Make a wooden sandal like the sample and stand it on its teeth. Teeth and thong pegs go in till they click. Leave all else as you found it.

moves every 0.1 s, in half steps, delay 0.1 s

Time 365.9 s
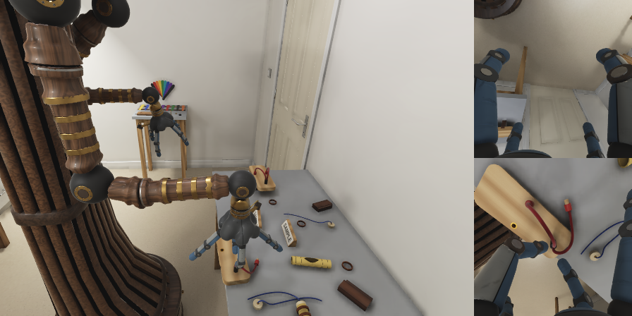C527 R508668401501600500516500401032t500474679i645500658m500526679r356500659e404603399 L413644574519594529407508535195t500610679i610500679m500390679r390500679e300569526

Re501500508
hold
hold
hold
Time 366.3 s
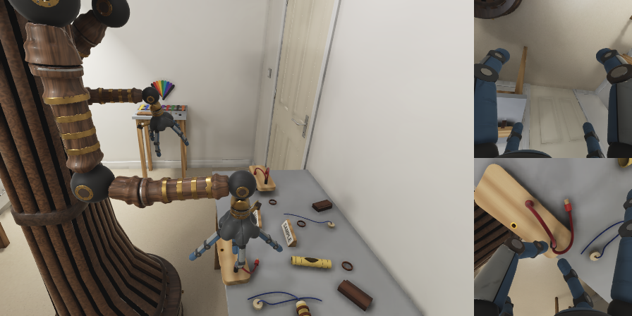C527 R508668401501600500516500401032t500474679i645500658m500526679r356500659e404603400 L413644574519594529407508535195t500610679i610500679m500390679r390500679e300569526

hold
Re501500510
hold
R500496498500492498500t500501500m500499500
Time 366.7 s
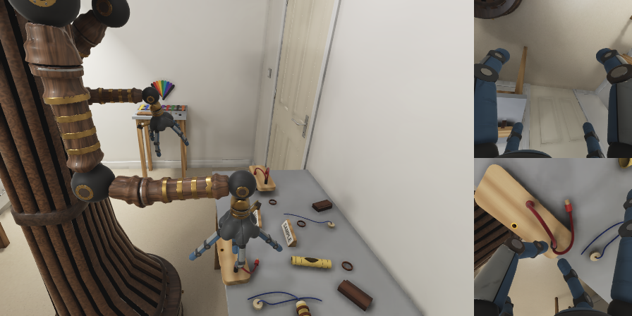C527 R508669401501600500516500401032t500474679i645500658m500526679r356500659e404603401 L413644574519594529407508535195t500610679i610500679m500390679r390500679e300569526

R502486502500464496500
R505480508499436494500
R507482507499418494500
R507488509497410492500
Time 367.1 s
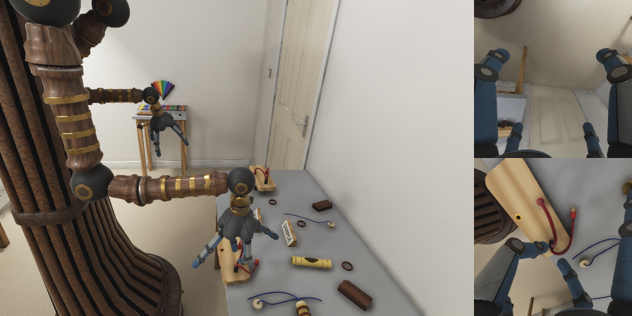C527 R510665402504600501557498418030t500475679i645500658m500525679r356500659e403603401 L413644574519594529407508535195t500610679i610500679m500390679r390500679e300569526

R507490509495406492500
R507492509495406492500
R507490507495406490500
R507490507493406491500
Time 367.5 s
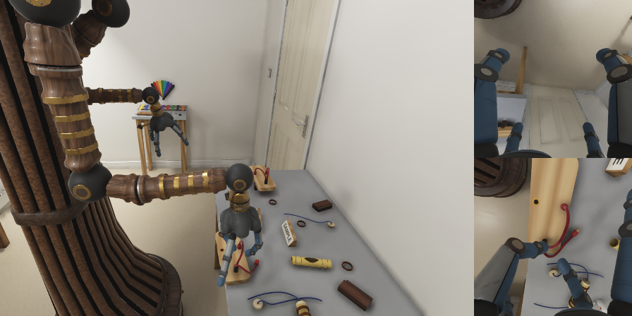C527 R512663404510599503597491477030t500475679i646500658m500525679r356500659e401603401 L414644574519594529407508535195t500610679i610500679m500390679r390500679e300569526

R507490509489408491500
R507490509489408489500
R507490509489408489500
R507490507487408489500
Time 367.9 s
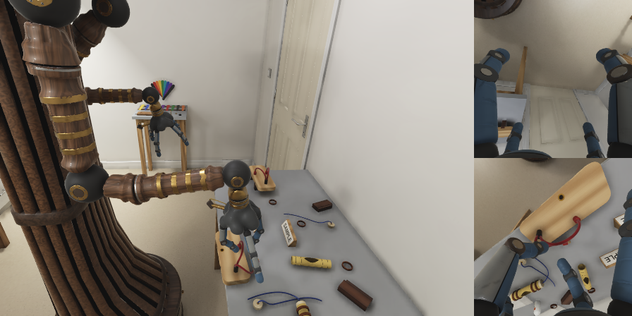C527 R514661406515599504587485547030t500475679i646500658m500525679r356500659e400603400 L413644574519594529407508535195t500610679i610500679m500390679r390500679e300569526

R507492509485408489500
R507492509483408489500
R507490509481408490500
R507490509481408488500
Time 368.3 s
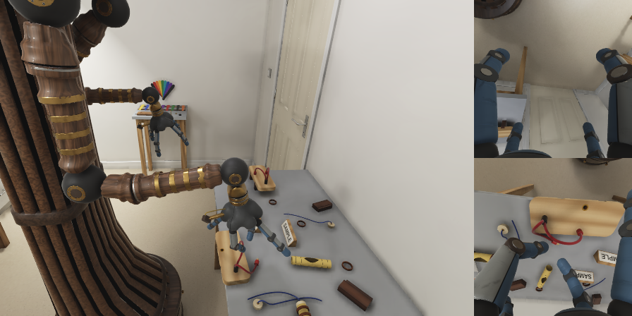C527 R516659408520598504532489594030t500475679i645500658m500525679r356500659e399603399 L413644574519594529407508535195t500610679i610500679m500390679r390500679e300569526

R507490509481408488500
R507490507479410488500
R507490507477410488500
R509494509477412488500
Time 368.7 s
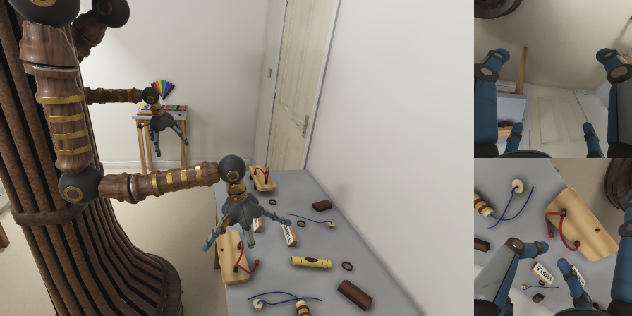C527 R518657411526596505463505593030t500475679i645500658m500525679r356500659e397603398 L413644574519594529407508535195t500610679i610500679m500390679r390500679e300569526

R515504511482424496500
R525520508485442507500
R539542509490466521500
R547556510495486531500
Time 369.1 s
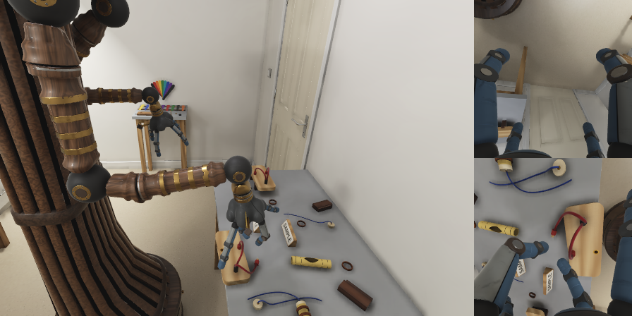C527 R523662413519598505425511565030t500475679i646500658m500525679r356500659e407603403 L413644574519594529407508535195t500610679i610500679m500390679r390500679e300569526

R541546508497496528500
R527528506498500518500
R508512501499500508500
hold
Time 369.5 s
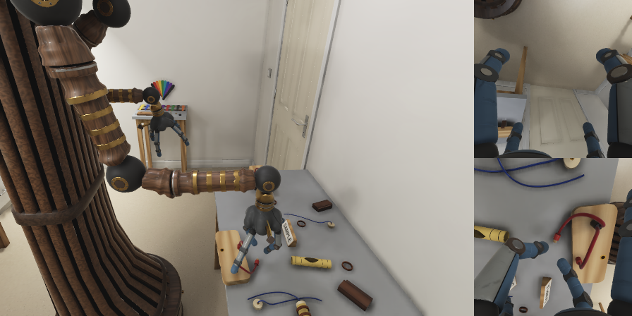C527 R530670414503600504423500564030t500475679i646500658m500525679r356500659e423600411 L414644574519594529407508535195t500610679i610500679m500390679r390500679e300569526

R496496498
hold
hold
hold
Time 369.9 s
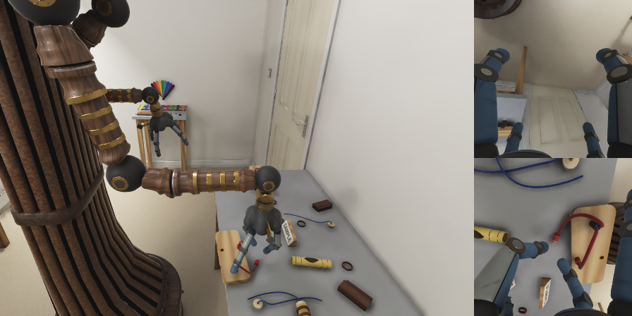C527 R529670414503600504423500564030t500475679i646500658m500525679r356500659e423600411 L413644574519594529407508535195t500610679i610500679m500390679r390500679e300569526

R500500500
R500498500
hold
hold
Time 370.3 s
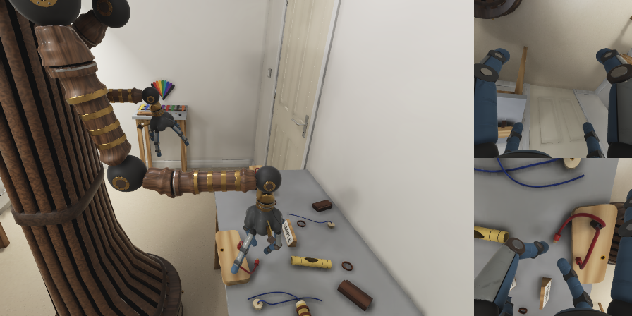C527 R530670414503600504423500564030t500475679i646500658m500525679r356500659e423600411 L414644574519594529407508535195t500610679i610500679m500390679r390500679e300569526

hold
R498508496500494500500t500501500m500499500
R495518492500486500500t500505498i499500501m500493497r499500499
R493530489500474500500t500502500i500500499m500498500r498500498
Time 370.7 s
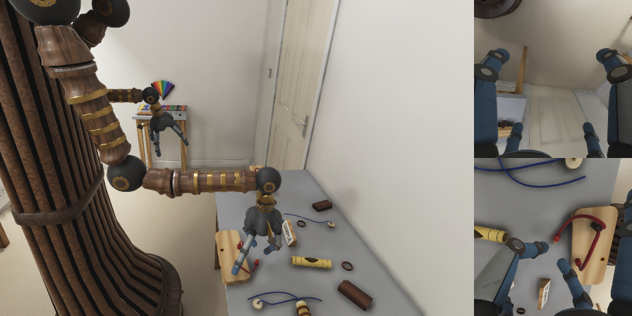C527 R529672414503600504420500560026t500477679i646500658m500523678r356500659e423600411 L414644574519594529407508535195t500610679i610500679m500390679r390500679e300569526

R491540489500466500500t500504498i499500500m500494497r499500499
R491544489500468498500t500499501i501500499m500502501r498500498
R493544489502476498500m500501501r497500497
R495538492502486500500
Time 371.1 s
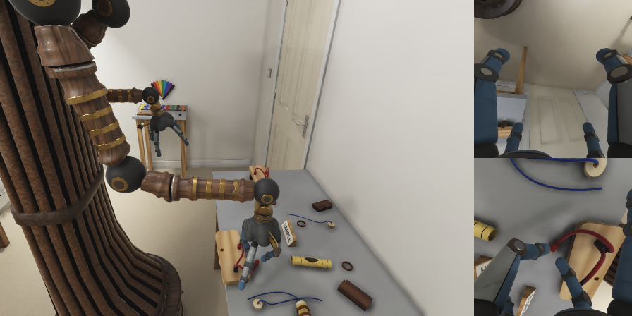C527 R528682411502600505408500539024t500478679i646500657m500521678r357500660e423600410 L414644574519594529407508535195t500610679i610500679m500390679r390500679e300569526

R498530498m500501501
R498522500
R498514498
hold
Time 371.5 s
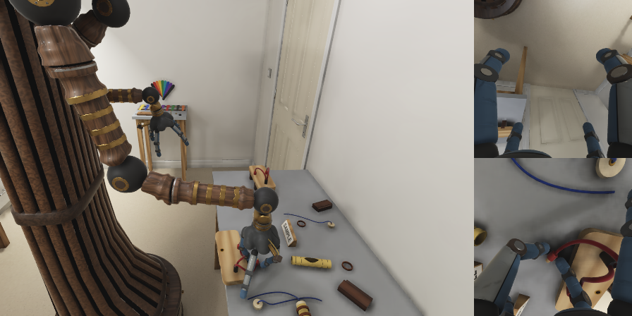C527 R528687411501600505407499537023t500478679i646500658m500521678r357500660e424600410 L414644574519594529407508535195t500610679i610500679m500390679r390500679e300569526

R496506498
Rm501502501
Rm501503501
Rt500503500m501499501r497500498
Rt500505500m500496501
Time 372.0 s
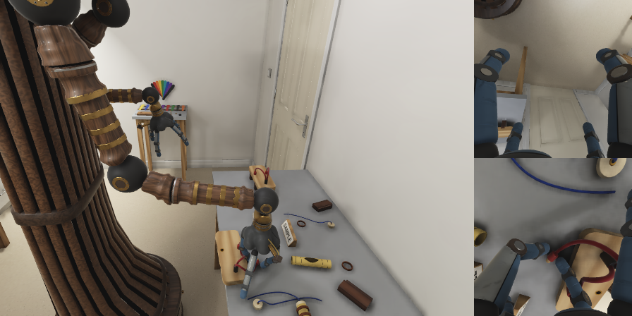C527 R528687411501600505407499537023t500479679i646500658m500521679r356500659e424600410 L413644574519594529407508535195t500610679i610500679m500390679r390500679e300569526

Rt500505500m500496500
Rt500505500m500494500
Rt500505500m500495500
Rt500503500m501500500
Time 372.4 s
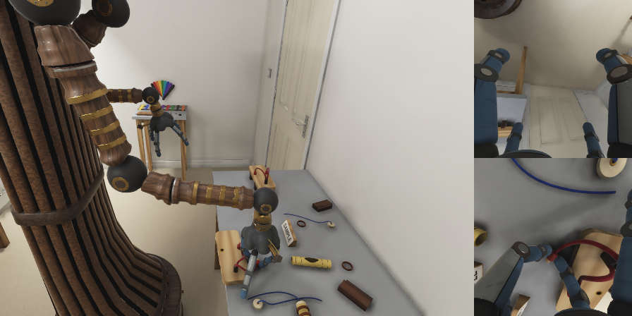C527 R528686411502600505407500537012t500484679i646500658m500516679r354500657e424600410 L413644574519594529407508535195t500610679i610500679m500390679r390500679e300569526

Rt500504498i499500501m500494497r501500501
R496506498500500500500t500508496i494500505m500489495r506500505
Rt500510495i493500506m500485493r508500506
R496496498t500509495i492500506r508500506
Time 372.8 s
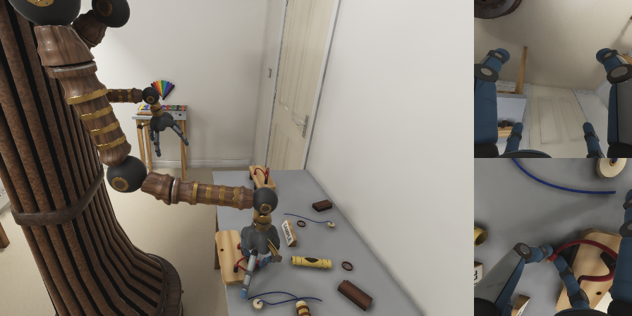C527 R528687411502600505407500537010t500486679i641500661m500515679r359500662e424600410 L413644574519594529407508535195t500610679i610500679m500390679r390500679e300569526

R496484496i492500506r508500506
R498464498i492500506r508500505
R494446499500504498500t500509495i492500505r508500505
R482434500498516498500i492500505r508500505
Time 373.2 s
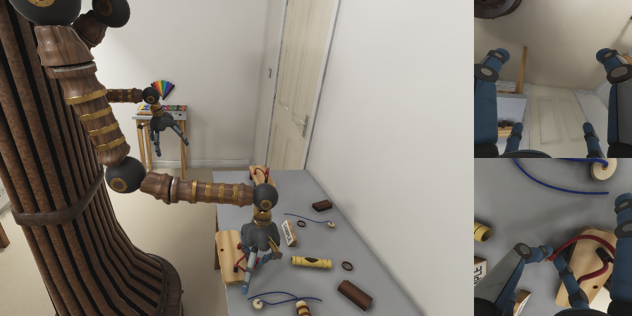C527 R527679411503600505408501539009t500486679i632500669m499515679r369500668e422600409 L414644574519594529407508535195t500610679i610500679m500390679r390500679e300569526

R470430499498532496500i492500505r507500504
R460432498499548494500i492500505r507500504
R453440496501562494500i492500504r507500504
R459456496503574494500
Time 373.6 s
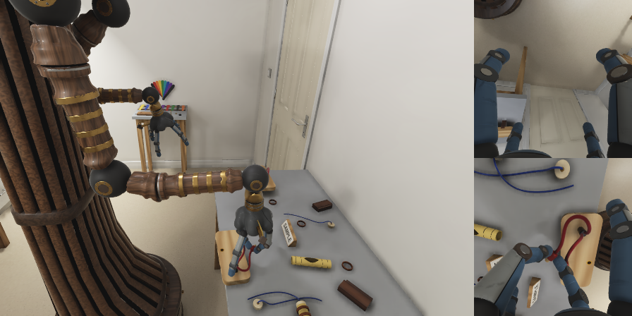C527 R520665410509600502427505568009t500486679i622500675m499515679r378500673e410602404 L413644574519594529407508535195t500610679i610500679m500390679r390500679e300569526

R468470497506582495500i496500502r506500503
R478484498510588499500i496500502r505500503
R486496499512590501500
R492498499512590501500
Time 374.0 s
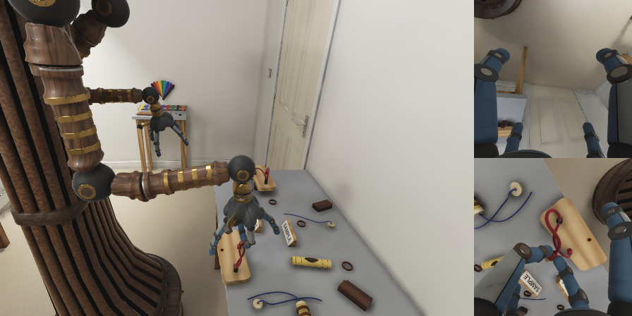C527 R515661410512599501485501599009t500486679i616500677m499515679r384500677e404603402 L413644574519594529407508535195t500610679i610500679m500390679r390500679e300569526

R490498499512588501500
R488498499512588501500
R488498497512588499500
R490496497512590499500
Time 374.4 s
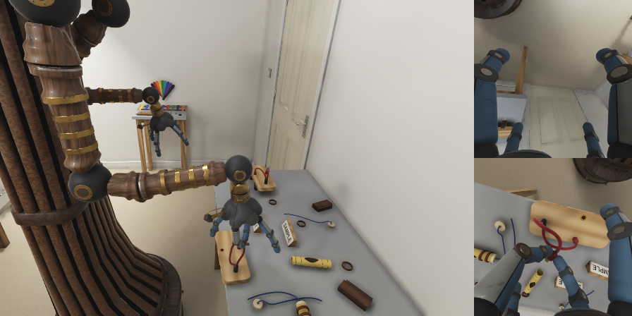C527 R513660410513599501551492586009t500486679i616500677m499515679r384500677e401603401 L414644574519594529407508535195t500610679i610500679m500390679r390500679e300569526

R490496499512590501500
R490498499514588501500
R490498499514588501500
R488498499514590501500
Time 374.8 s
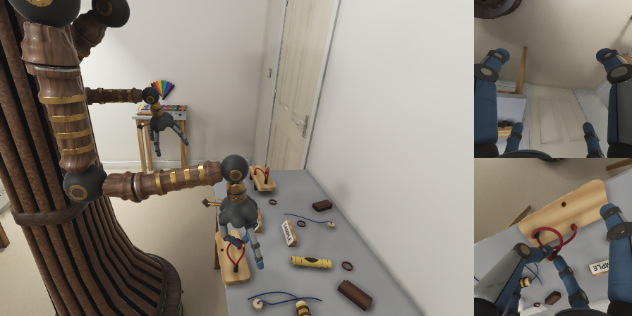C527 R511660410514599502594486532009t500486679i616500677m499515679r384500677e399603400 L413644574519594529407508535195t500610679i610500679m500390679r390500679e300569526

R488496497514590501500
R490496497514588501500
R490498499514588501500
R490498499514590501500
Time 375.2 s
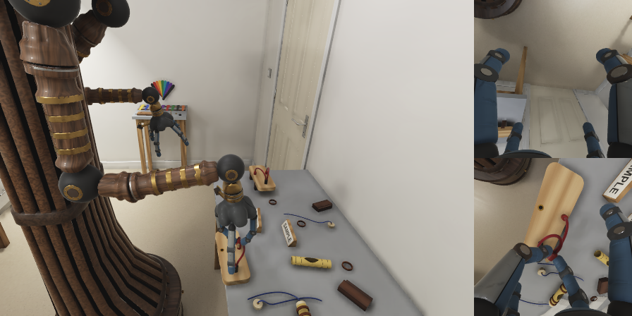C527 R509659410515599503592487463009t500486679i616500677m499515679r384500677e396603400 L413644574519594529407508535195t500610679i610500679m500390679r390500679e300569526

R490498497514590501500
R488498499514588499500
R488498499516586499500
R482506506516574495500
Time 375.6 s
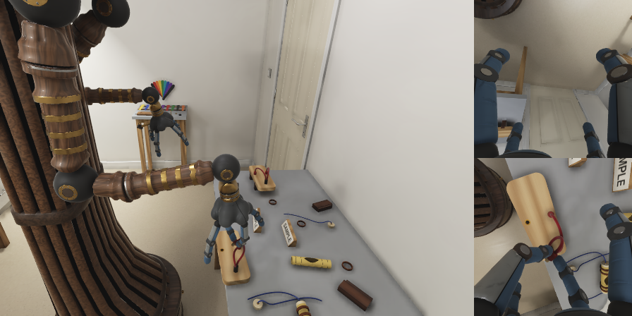C527 R507659409517599503547495412009t500486679i616500677m499515679r384500677e392603400 L413644574519594529407508535195t500610679i610500679m500390679r390500679e300569526

R475518514513558491500
R468534525513536483500
R461548532510516475500
R455554536507506471500
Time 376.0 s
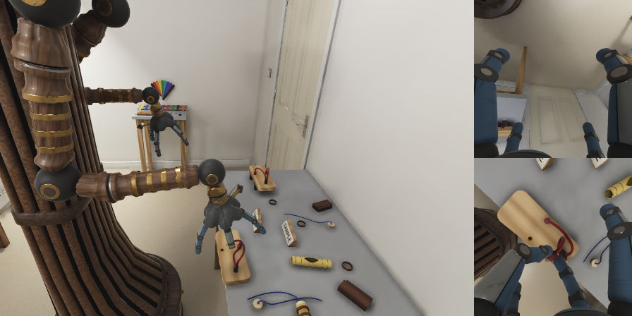C527 R501666414529595505518500402009t500486679i616500677m499515679r384500677e377601397 L414644574519594529407508535195t500610679i610500679m500390679r390500679e300569526

R453554538507502467500
R461546532507500461500e401466471
R472536521506498455500
R481526512508498451500
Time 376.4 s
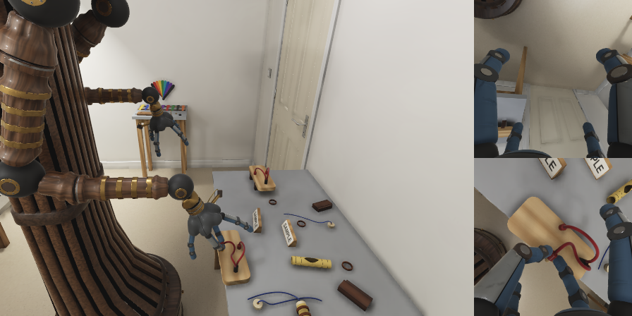C527 R494676421554583509516500401009t500486679i616500677m499515679r384500677e357594392 L413644574519594529407508535195t500610679i610500679m500390679r390500679e300569526

R488516503510498451500
R492512499510498451500
R494512499508500451500
R496512498508500451500
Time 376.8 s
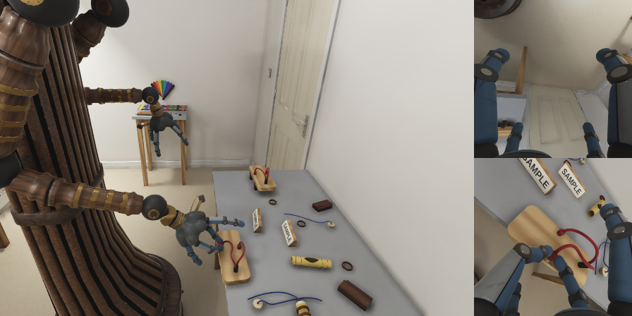C527 R492678422580558514516501401009t500486679i616500677m499515679r384500677e346589394 L413644574519594529407508535195t500610679i610500679m500390679r390500679e300569526

R498510500510500453500
R500510498510500453500
R502510498510500455500
R502510498510500457500
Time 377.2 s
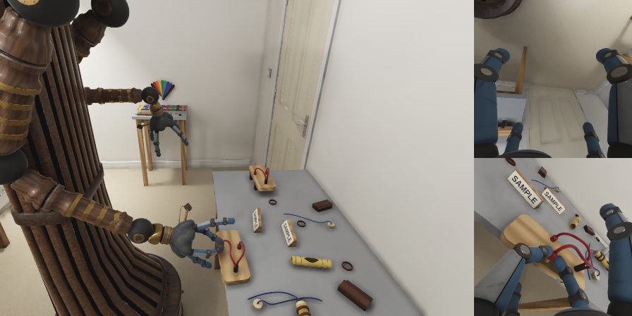C527 R493679422595525517517503401009t500486679i616500677m499515679r384500677e350591399 L413644574519594529407508535195t500610679i610500679m500390679r390500679e300569526

R502506498509500465500e550522520
R502504500506500477500
R502502500503500490500
hold
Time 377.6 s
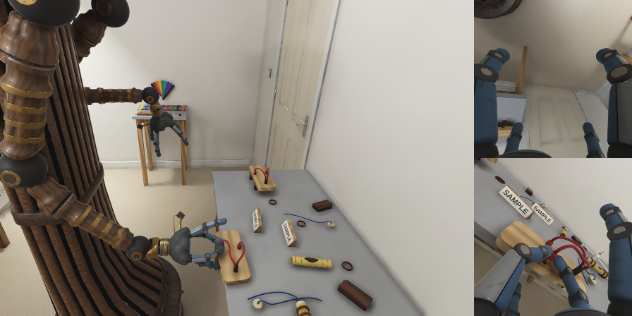C527 R493679422598506518517505402009t500486679i616500677m499515679r384500677e358595402 L413644574519594529407508535195t500610679i610500679m500390679r390500679e300569526

hold
R500500500498500498500
R500502500496500498500
R500504500494500501500
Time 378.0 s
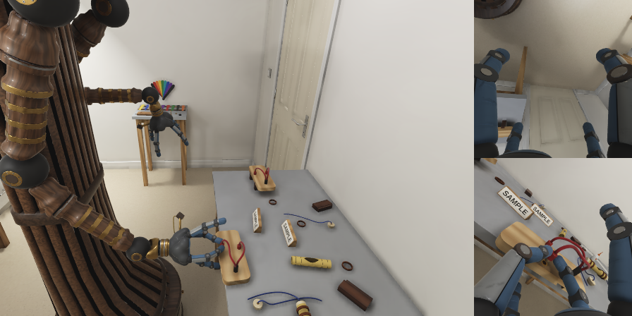C527 R493679422598505518517503402009t500486679i616500677m499515679r384500677e358595402 L413644574519594529407508535195t500610679i610500679m500390679r390500679e300569526

R500504500494500501500
R500504500
R500506498
R500508498
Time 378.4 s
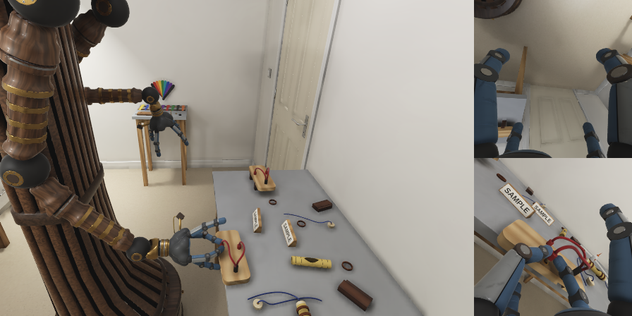C527 R492681422598506517517500402009t500486679i616500677m499515679r384500677e359595403 L413644574519594529407508535195t500610679i610500679m500390679r390500679e300569526

R502508498
R502508498
R500508498
hold
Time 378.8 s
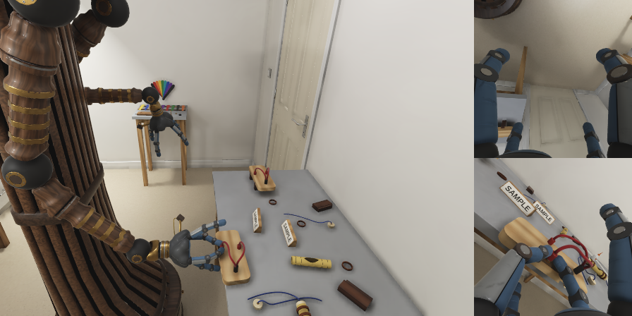C527 R493682422598506517517500402009t500486679i616500677m499515679r384500677e360596403 L413644574519594529407508535195t500610679i610500679m500390679r390500679e300569526

hold
R500500500
hold
hold
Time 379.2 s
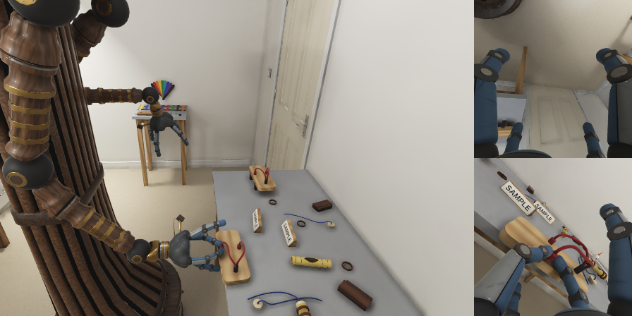C527 R493682422598506517517500402009t500486679i616500677m499515679r384500677e360596403 L413644574519594529407508535195t500610679i610500679m500390679r390500679e300569526

R504502500
R508504499
R510502501
R512502501
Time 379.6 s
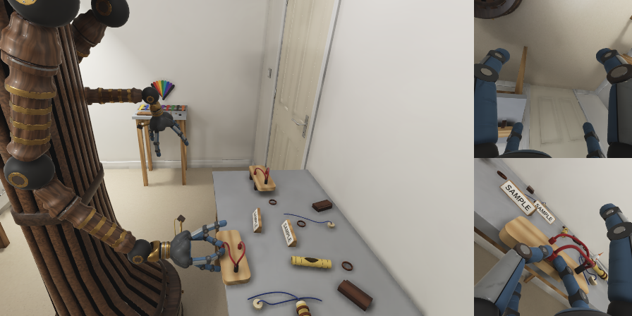C527 R494683422598506517517500402009t500486679i616500677m499515679r384500677e362596403 L413644574519594529407508535195t500610679i610500679m500390679r390500679e300569526

R510500501
hold
hold
R500500498
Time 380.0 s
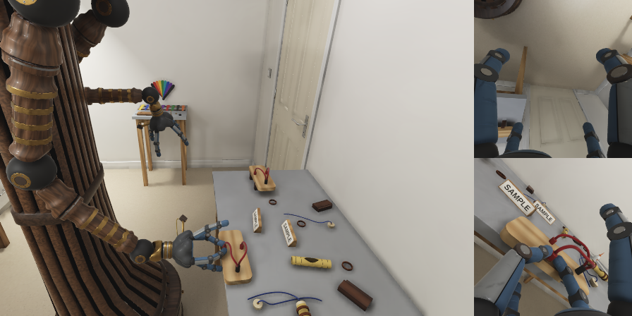C527 R495683423598506517517500402009t500486679i616500677m499515679r384500677e363597403 L413644574519594529407508535195t500610679i610500679m500390679r390500679e300569526

hold
hold
Rt500505498m501493497
Rt500499500m501500500
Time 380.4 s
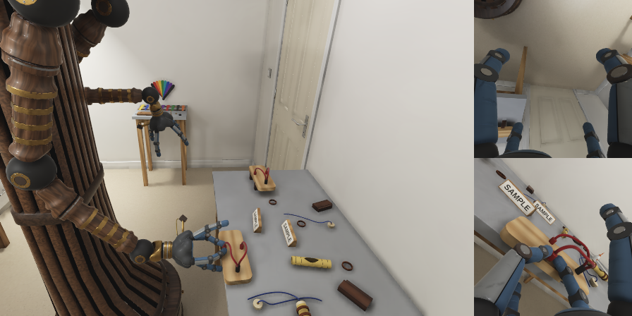C527 R495683423598506517517500402010t500485679i616500677m499515680r384500677e363597403 L413644574519594529407508535195t500610679i610500679m500390679r390500679e300569526

Rm500501500
Rt500499499m500502499
Rt500498499m500502499
Rt500497500m500503500
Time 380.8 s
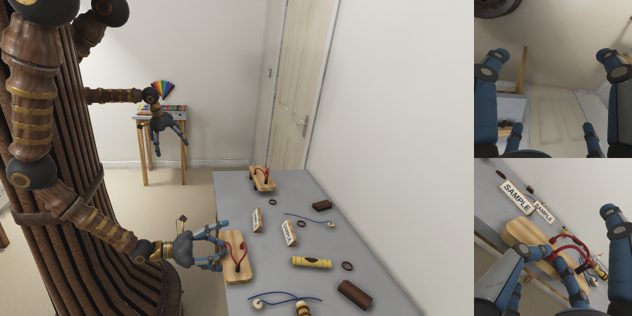C527 R495683422598506517517500402014t500483679i616500677m499517679r384500677e363597403 L413644574519594529407508535195t500610679i610500679m500390679r390500679e300569526

Rt500494500i513500493m500507500r487500493
Ri519500490m501505500r481500490
Ri523500486r477500486
hold
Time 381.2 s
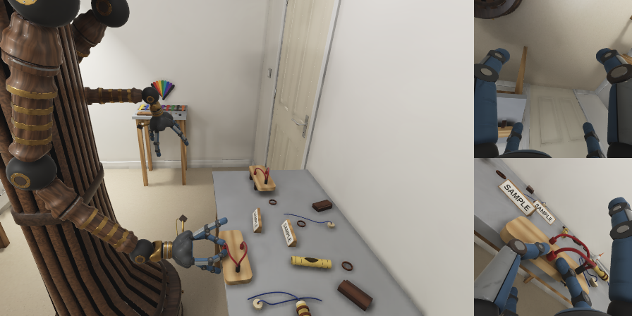C527 R495683422598506517517500402025t500477679i635500667m500522679r365500667e363597403 L413644574519594529407508535195t500610679i610500679m500390679r390500679e300569526

R502500500499502506500
R504496500498502520500i505500496r495500496
R504492502497504534500i505500496r495500496
R502490502496506543500i505500495r495500496
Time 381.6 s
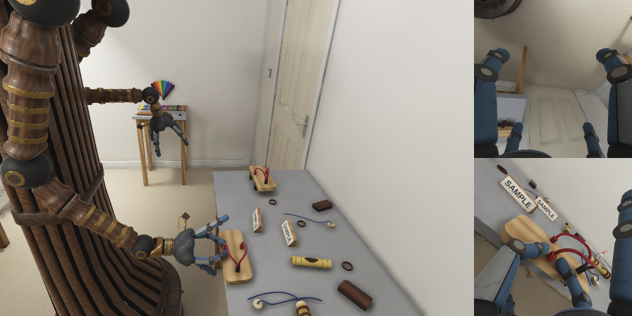C527 R496683423597521515515501401026t500477679i643500661m500523679r358500661e356594403 L413644574519594529407508535195t500610679i610500679m500390679r390500679e300569526

R502490502496506547500r497500497
R504490502496506547500i504500496
R506490501494508547500r498500498
R508492501494508547500i505500496e504502520
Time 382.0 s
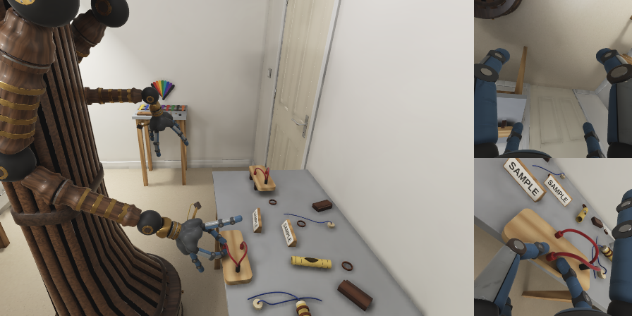C527 R496681423584553509510502400026t500477679i642500661m500523679r355500658e349591406 L413644574519594529407508535195t500610679i610500679m500390679r390500679e300569526

R508492501494508549500i505500496e523512508
R508492501496508549500i503500497e539518507
R508494499498508548500t500501500m500498499
R510494499500506550500t500504498i499500501m500493497r503500502
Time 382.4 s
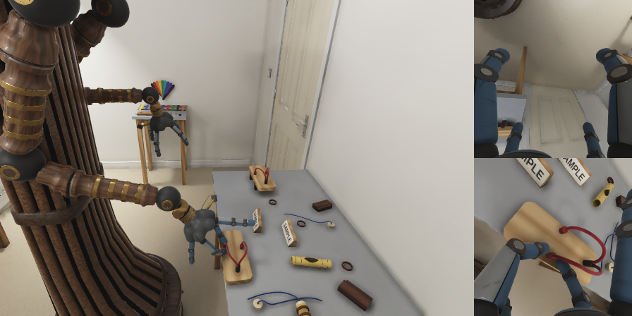C527 R497680423560580503503501400025t500477679i644500659m500522679r354500657e356594408 L413644574519594529407508535195t500610679i610500679m500390679r390500679e300569526

R510496499501506554500t500501500i502500498m500499500r500499500
R510496501501508556500t500503499i502500498m500496498r501500501
R510496499501510560500t500505498i498500502m500493497r505500504
R510494499499508554500t500500501i504500496m500502501r499500499
